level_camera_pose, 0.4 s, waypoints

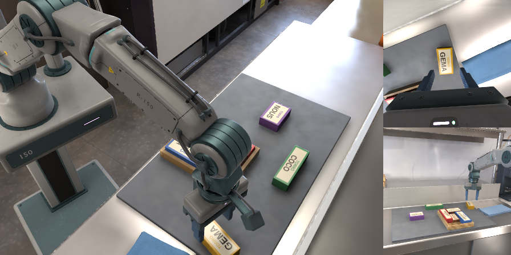R 36 594 312, -1 100 -1, -78 -1 -63, 63. Camera 680, -1 72 69, 100 1 0
R509648328499600499422499437063

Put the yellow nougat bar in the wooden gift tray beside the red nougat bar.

R510659328499600499422498438063
